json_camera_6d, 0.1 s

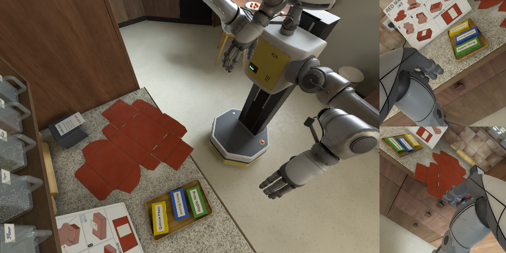R 212 -268 712, 0 52 85, -83 47 -29, 104, tips 9 -10 133, 25 112 135, 7 113 135, -11 113 131. L 290 167 558, 0 52 85, 83 -47 29, 104, tips 9 10 133, 25 -112 135, 7 -113 135, -11 -113 131. Base. Camera 1647, 0 -52 -85
{"right": {"position": [0.212, -0.268, 0.712], "rotation": [0.551, 0.712, -0.434, -0.834, 0.472, -0.285], "gripper": 0.104, "thumb": [0.009, -0.010, 0.133], "index": [0.025, 0.112, 0.135], "middle": [0.007, 0.113, 0.135], "ring": [-0.011, 0.113, 0.131]}, "left": {"position": [0.290, 0.167, 0.558], "rotation": [-0.552, -0.712, 0.434, 0.834, -0.472, 0.285], "gripper": 0.104, "thumb": [0.009, 0.010, 0.133], "index": [0.025, -0.112, 0.135], "middle": [0.007, -0.113, 0.135], "ring": [-0.011, -0.113, 0.131]}, "base": [0.000, 0.000, 0.000]}

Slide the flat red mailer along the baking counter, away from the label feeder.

{"right": {"position": [0.213, -0.266, 0.712], "rotation": [0.551, 0.706, -0.444, -0.834, 0.478, -0.275], "gripper": 0.104, "thumb": [0.009, -0.010, 0.133], "index": [0.025, 0.112, 0.135], "middle": [0.007, 0.113, 0.135], "ring": [-0.011, 0.113, 0.131]}, "left": {"position": [0.290, 0.167, 0.557], "rotation": [-0.552, -0.712, 0.434, 0.834, -0.471, 0.287], "gripper": 0.104, "thumb": [0.009, 0.010, 0.133], "index": [0.025, -0.112, 0.135], "middle": [0.007, -0.113, 0.135], "ring": [-0.011, -0.113, 0.131]}, "base": [0.000, 0.000, 0.000]}
